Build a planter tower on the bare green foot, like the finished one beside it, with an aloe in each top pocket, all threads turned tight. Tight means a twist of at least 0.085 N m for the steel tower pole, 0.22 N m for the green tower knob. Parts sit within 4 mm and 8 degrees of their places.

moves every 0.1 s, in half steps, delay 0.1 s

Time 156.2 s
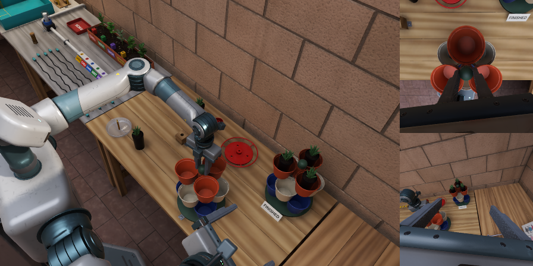C549 R530669322557557559554529421128e489701235 L507769431500600501571501429035e445696488

L503498500500636500500
L502498499500636500500
L502498499500634500500
L502498499500634500500
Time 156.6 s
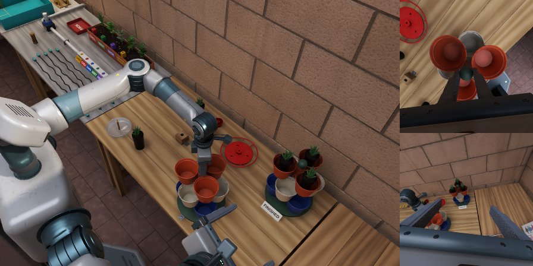C549 R530669322557557559554529421128e489701235 L507769431500600500495500400035e445697488

L502498499500634500500
L503498497500634500500
L502498496500634500500
L502498496500634500500e503500495
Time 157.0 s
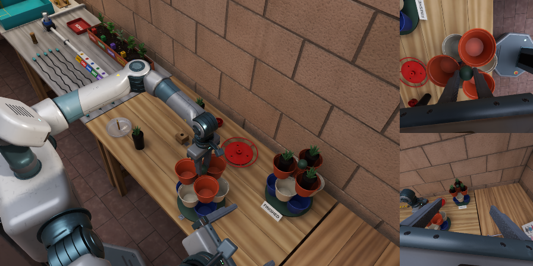C549 R530669322557557559554529421128e489701235 L507769431500600501417500444035e445698488

L502498496497636500500
L499498496498636501500
L499498496498636501500
L499498496498634501500
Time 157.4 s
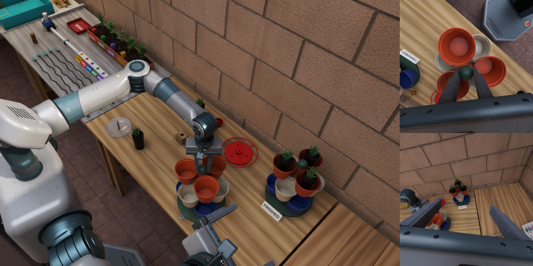C549 R531669322557557559554529421128e489701235 L507769432500600501401500513035e445698488

L499498496498634501500e505500496
L499498496498634501500
L497498497500634503500
L497498497501634502500
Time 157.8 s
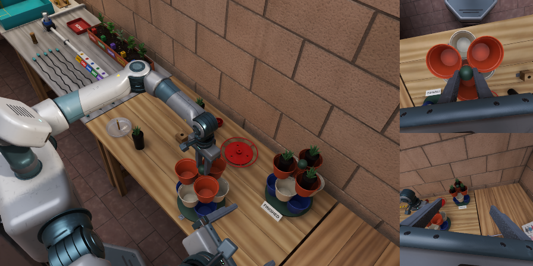C549 R531669322557557559554529421128e489701235 L508769431500600500451500587035e445698489

L497498497500636500500
L496498498500636500500
L496498498500628500500
L497498500500588500500
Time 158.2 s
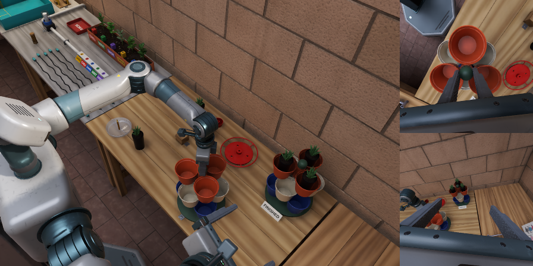C549 R531669322557557559554529421128e489701235 L508769431500600500521500598035e445699489

L497498500500544500500
hold
hold
hold
